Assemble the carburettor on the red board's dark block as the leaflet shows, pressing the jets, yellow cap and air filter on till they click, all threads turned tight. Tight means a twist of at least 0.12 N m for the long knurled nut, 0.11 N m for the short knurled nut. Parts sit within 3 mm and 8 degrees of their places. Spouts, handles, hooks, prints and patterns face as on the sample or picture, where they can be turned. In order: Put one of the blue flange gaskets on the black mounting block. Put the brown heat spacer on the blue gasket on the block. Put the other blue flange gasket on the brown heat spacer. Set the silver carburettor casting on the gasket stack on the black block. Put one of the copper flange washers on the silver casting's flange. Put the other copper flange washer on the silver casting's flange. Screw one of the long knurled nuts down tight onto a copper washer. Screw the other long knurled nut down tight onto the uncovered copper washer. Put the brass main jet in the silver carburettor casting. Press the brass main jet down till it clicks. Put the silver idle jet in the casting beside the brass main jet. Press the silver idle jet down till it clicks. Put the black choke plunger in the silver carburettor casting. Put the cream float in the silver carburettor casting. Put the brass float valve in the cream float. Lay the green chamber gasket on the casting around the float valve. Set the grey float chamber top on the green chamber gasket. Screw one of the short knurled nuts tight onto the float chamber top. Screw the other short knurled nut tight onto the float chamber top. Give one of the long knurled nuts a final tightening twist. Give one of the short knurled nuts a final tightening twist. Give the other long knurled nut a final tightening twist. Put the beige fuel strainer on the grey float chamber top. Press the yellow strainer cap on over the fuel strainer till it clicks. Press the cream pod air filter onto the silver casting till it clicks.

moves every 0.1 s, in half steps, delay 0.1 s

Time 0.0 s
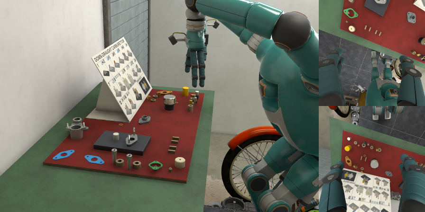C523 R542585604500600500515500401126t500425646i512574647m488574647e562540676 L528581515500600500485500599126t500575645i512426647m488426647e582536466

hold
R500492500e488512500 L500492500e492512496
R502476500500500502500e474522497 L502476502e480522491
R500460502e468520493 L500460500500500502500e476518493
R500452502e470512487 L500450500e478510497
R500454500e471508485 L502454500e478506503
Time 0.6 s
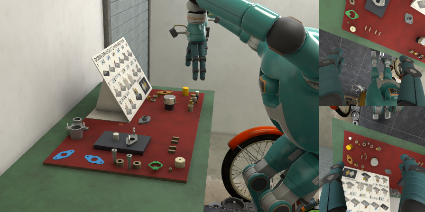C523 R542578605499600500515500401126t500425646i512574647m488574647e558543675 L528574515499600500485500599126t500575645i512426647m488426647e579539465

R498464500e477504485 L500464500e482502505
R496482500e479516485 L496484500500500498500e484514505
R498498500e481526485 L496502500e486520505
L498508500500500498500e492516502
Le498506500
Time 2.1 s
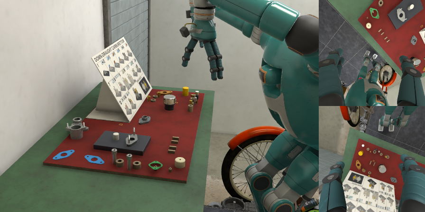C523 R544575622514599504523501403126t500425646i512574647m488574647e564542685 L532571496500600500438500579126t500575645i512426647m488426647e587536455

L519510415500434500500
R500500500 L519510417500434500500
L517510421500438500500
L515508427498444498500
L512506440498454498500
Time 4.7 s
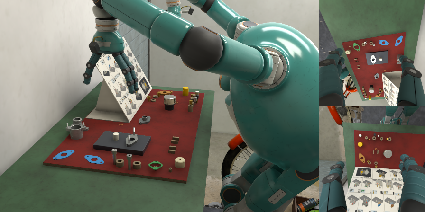C523 R520575623515599499492501400126t500425646i512574647m488574647e562542676 L465576475501600500408501540126t500575645i512426647m488426647e523540432

hold
hold
hold
hold
hold
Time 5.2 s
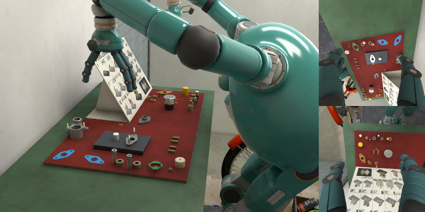C523 R521575623515599499491500400126t500425646i512574647m488574647e562542675 L465575476500600500408500540126t500575645i512426647m488426647e520540432

hold
hold
hold
hold
hold
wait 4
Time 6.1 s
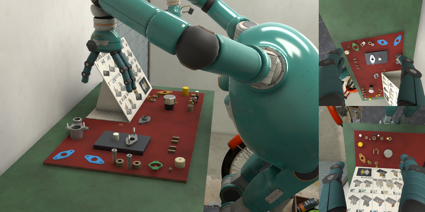C523 R521575623515599499491500400126t500425646i512574647m488574647e562542675 L465575476500600500408500540126t500575645i512426647m488426647e520540432

hold
hold
E505506
E519522
E531537
E532539
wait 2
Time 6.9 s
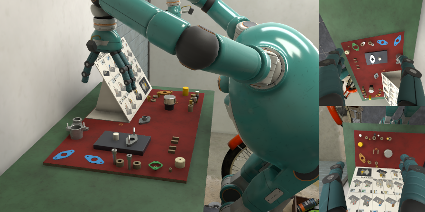C523 R521575623515599499491500400126t500425646i512574647m488574647e562542675 L465575476500600500408500540126t500575645i512426647m488426647e520540432

hold
hold
hold
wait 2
L499508502500506500500t500492500i500508500m500508500
L497516503500512500500t500488500i500512500m500512500
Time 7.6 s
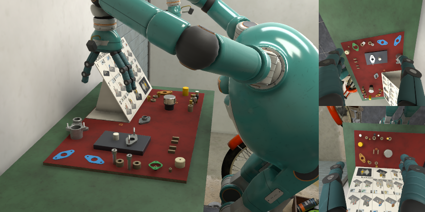C523 R521575623515599499491500400126t500425646i512574647m488574647e562542675 L465575476500600500408500540126t500575645i512426647m488426647e520540432

L493524506500518500500t500489500i500512500m500512500
L492530508500524500500t500491499i500511499m500511499
L490540509500530500500t500493500i500511500m500511500
L490546511500536500500t500494500i500511500m500511500
L488552511500540500500t500494500i500512500m500512500
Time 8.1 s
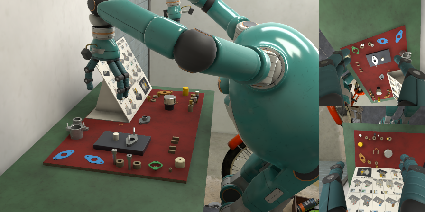C523 R521575623515599499491500400126t500425646i512574647m488574647e562542675 L463582477500600500418500557100t500560646i512443647m488443647e519542433

L486552511500540500500t500493500i500512497m500512497
L486554511500540500500t500493500i500512493m500512493
L486554511500542502500t500492500i500513487m500513487
L488554511500542502500t500491498i500512486m500512486
L489552513500542500500t500491495i500509490m500509490
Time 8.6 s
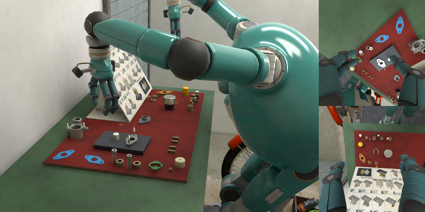C523 R521575623515599499491500400126t500425646i512574647m488574647e562542675 L459597480500600499445501584071t500551646i512462640m488462640e516547434

L486552511500540500500t500491491i500503495m500503495e488510509
L486554511502540500500t500490488i500502499m500502499
L486554511500542500500t500488489
L486554511500542500500t500490498i500505499m500505499
L487552513500542502500t500504504i500501500m500501500
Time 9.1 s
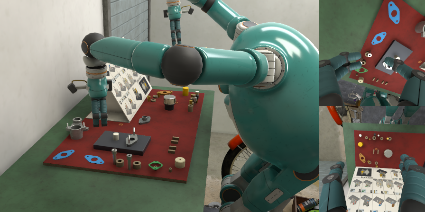C523 R521575623515599499491500400126t500425646i512574647m488574647e562542675 L456612484501600499482501598046t500535634i512471631m488471631e512551436

L489554513500542502500t500502500i500499500m500499500
L488554511500540500500t500500495
L486554511500540500500t500496493
L486552511500542502500t500496498i500504499m500504499
L487552513502542501500t500491498i500509497m500509497
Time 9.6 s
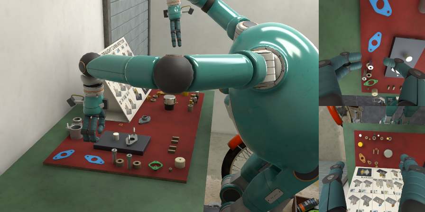C523 R521575623515599499491500400126t500425646i512574647m488574647e562542675 L452626487500600499521501598043t500532631i512471630m488471630e508558439

L488550511500538500500t500498499i500501500m500501500
L490548509500534500500t500501499i500497501m500497501
L492542508500526500500t500504500
L495534505500518500500
L497528503500510502500
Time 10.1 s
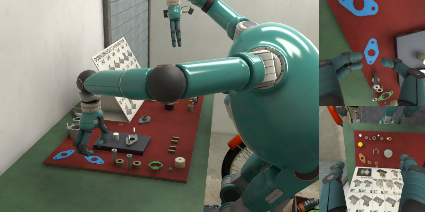C523 R521575623515599499491500400126t500425646i512574647m488574647e562542675 L449639490500600500552500585039t500529629i512473630m488473630e504565443

L498520500
L500510500500500500500
hold
hold
hold
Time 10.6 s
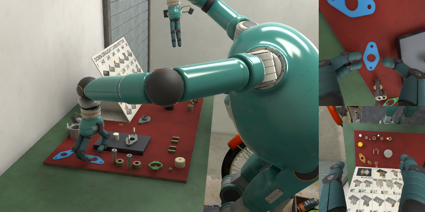C523 R521575623515599499491500400126t500425646i512574647m488574647e562542675 L449644490500600500556500583041t500530629i512472630m488472630e504567444

hold
L503510497
L507520496500498500500
L507516496
hold
hold
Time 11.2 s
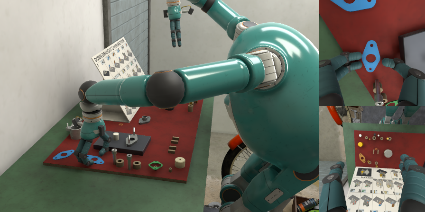C523 R521575623515599499491500400126t500425646i512574647m488574647e562542675 L450647489500600500555500583041t500530629i512472630m488472630e504568443

hold
L498502500
L498506500e499496502
L500510500
L500500500
Li500499501m500499501
hold
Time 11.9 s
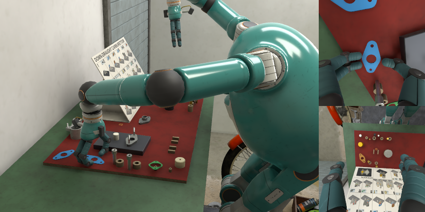C523 R521575623515599499491500400126t500425646i512574647m488574647e561542675 L450647489500600500555500583041t500530629i512472630m488472630e504567444

hold
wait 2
Lt500496500i500503500m500503500
L502500501t500494500i500505500m500505500
hold
L500500500i500504500m500504500
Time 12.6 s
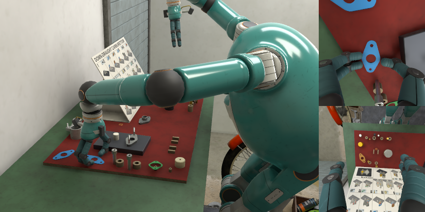C523 R521575623515599499491500400126t500425646i512574647m488574647e561542675 L450647490500600500555500583035t500526629i512474631m488474630e504567444

Lt500502500i500501500m500500499
Lt500501499i500501499m500501499
L500502500
Lt500499499i500502499m500502500
L500502500
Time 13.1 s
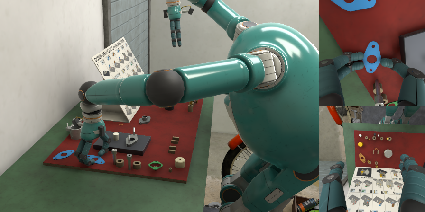C523 R521575623515599499491500400126t500425646i512574647m488574647e561542675 L450647490500600500555500583033t500527629i512476630m488476630e504567443

L500502500t500498500
hold
hold
hold
hold
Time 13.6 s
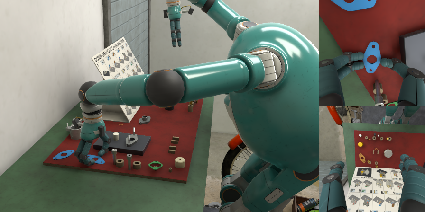C523 R521575623515599499491500400126t500425646i512574647m488574647e561542675 L450647489500600500555500583033t500526629i512476630m488476630e504567444

L500482502
L506460507500506500500
L519448526500522500500
L536452549500540500500
L551462568500554500500
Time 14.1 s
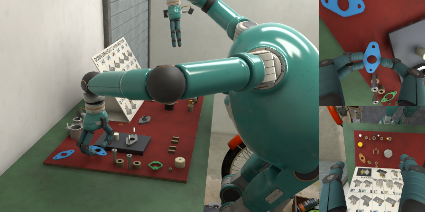C523 R521575623515599499491500400126t500425646i512574647m488574647e561542675 L453639494500600500564500576033t500526629i512476630m488476630e504564443

L559472574501564498500
L559476568501568498500
L556476554502566500500e493484514
L553476535500566500500
L550476521500566500500
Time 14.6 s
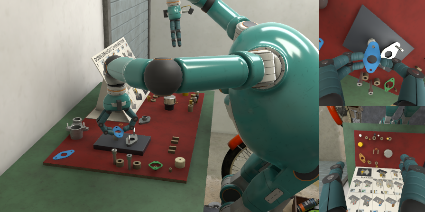C523 R521575623515599499491500400126t500425646i512574647m488574647e562542675 L468631511500600500596500527033t500526629i512476630m488476630e503561446

L546480512500564498500
L541484507501558498500
L528504504502538500500
L513522501500518500500
L504520499
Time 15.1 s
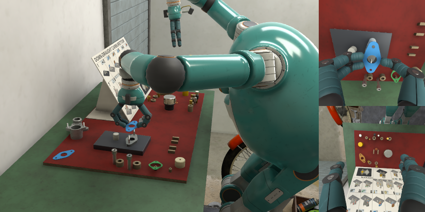C523 R521575623515599499491500400126t500425646i512574647m488574647e562542675 L478629513500600500598500478033t500526629i512476630m488476630e504559444

L500508500
hold
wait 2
L498502500
L496504501498496500500
L496506501498494500500
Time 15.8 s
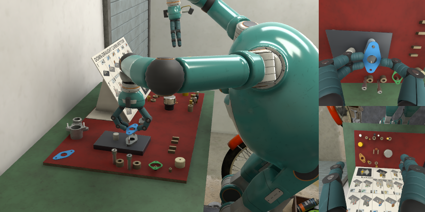C523 R521575623515599499491500400126t500425646i512574647m488574647e562542675 L478631513501600500597499478033t500526629i512476630m488476630e504560445

L496506501498492500500
L498506499498494499500
L500508500
L500510500
L500512500
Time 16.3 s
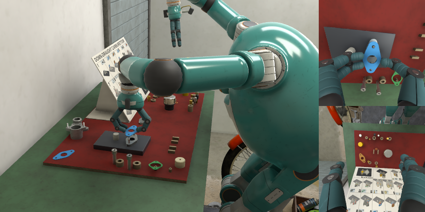C523 R521575623515599499491500400126t500425646i512574647m488574647e562542675 L478633513501600498598498482032t500526629i512476630m488476630e503561446

L500512500
L500512500t500498499i500502500
L500510500m500502499
L500510500
L500510500
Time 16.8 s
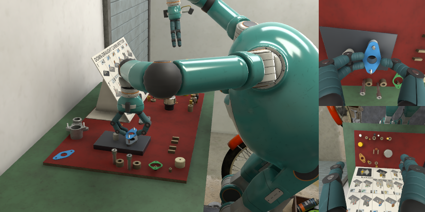C523 R521575623515599499491500400126t500425646i512574647m488574647e562542675 L478636513501600498598498482032t500526629i512477630m488477630e502563446

L500510500i500501500m500502500
L500510500
L500512500
L498512500
L498510500
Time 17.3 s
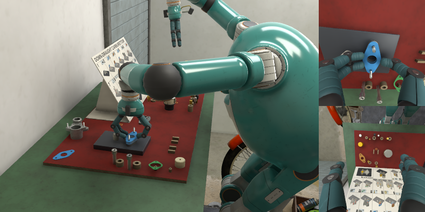C523 R521575623515599499491500400126t500425646i512574647m488574647e562542675 L478639513501600498598498482032t500526629i512477630m488477631e502564446

L500508500
L500500500
hold
hold
hold
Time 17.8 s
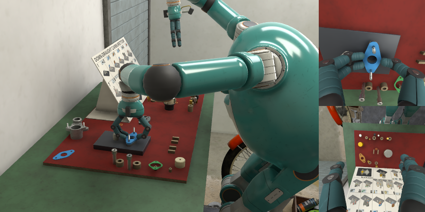C523 R521575623515599499491500400126t500425646i512574647m488574647e562542675 L478640513501600498598499482032t500526629i512477630m488477631e502565446

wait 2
L500500500500498500500
L500504500
L500506498
hold
L500500500
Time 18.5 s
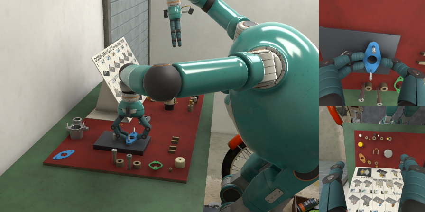C523 R521575623515599499491500400126t500425646i512574647m488574647e562542675 L478640513501600498598499483032t500526629i512477630m488477631e502565446

hold
hold
hold
hold
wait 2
L500504498
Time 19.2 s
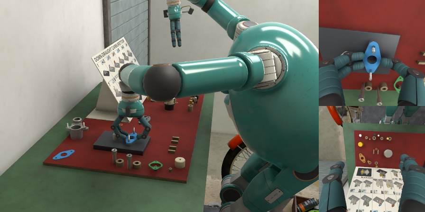C523 R521575623515599499491500400126t500425646i512574647m488574647e562542675 L478640513501600498598499483032t500526629i512477630m488477631e502565446

hold
hold
L500504498498500500500
Lt500499500m500501500
Lt500501500i500499500m500499500
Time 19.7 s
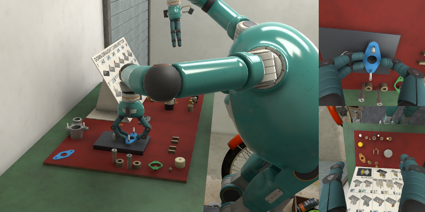C523 R521575623515599499491500400126t500425646i512574647m488574647e562542675 L478640513500600498598500482032t500526629i512477630m488477631e502565446

Lt500502500i500497500m500497500
Lt500504500i500496500m500496500
Lt500503500i500496500
hold
Li500496501
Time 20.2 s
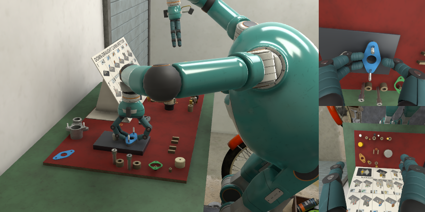C523 R521575623515599499491500400126t500425646i512574647m488574647e562542675 L478640513500600498598499482037t500530629i512476630m488474631e502565446

Li500495501
hold
Li500495501
Li500495501
Li500495501
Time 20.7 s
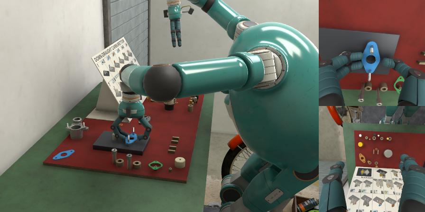C523 R521575623515599499491500400126t500425646i512574647m488574647e562542675 L478640513500600498598499482039t500530629i512475630m488473631e502565446

Li500495501
hold
Li500495502
hold
hold
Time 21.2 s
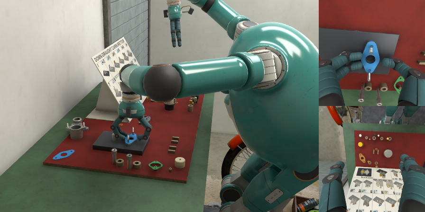C523 R521575623515599499491500400126t500425646i512574647m488574647e562542675 L478640513500600498598499482040t500530629i512473630m488473631e502565446

hold
hold
hold
hold
hold
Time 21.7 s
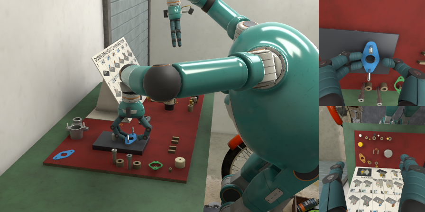C523 R521575623515599499491500400126t500425646i512574647m488574647e562542675 L478640513500600498598499482040t500530629i512473631m488473631e502565446

Li500496501
hold
R498504500t500507500i500493500m500493500 L500490500m500501499
R497512505500498500500t500512500i500488500m500488500 L500470498
R497522507500496502500t500511500i500489500m500489500 L493448489502490500500i500499500m500499500
R496530511500494502500t500509499i500490499m500490499 L483430471500474500500t500499500i500502499
